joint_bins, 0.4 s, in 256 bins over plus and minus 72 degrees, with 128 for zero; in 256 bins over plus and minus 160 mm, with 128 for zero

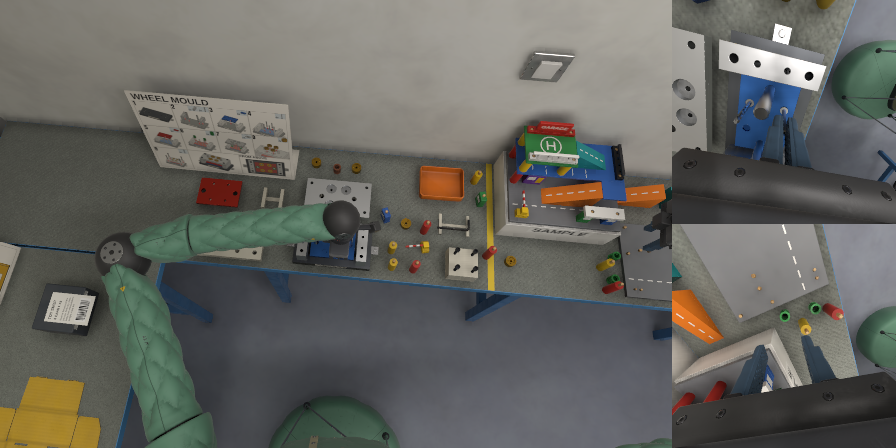R joints 96 85 -81 88 90 -105 -72, 643 -800 172, 0 0 -100, -96 28 0, 44. L joints 92 30 -87 114 -87 93 -11, 648 -19 82, 0 0 -100, -99 10 0, 5. Torso joints 496. Base. Camera 280 -7 1248, 35 0 -94, 0 -100 0

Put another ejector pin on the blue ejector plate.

128 128 128 128 128 128 128 101 129 128 127 128 128 127 128 0 129 128 128 128
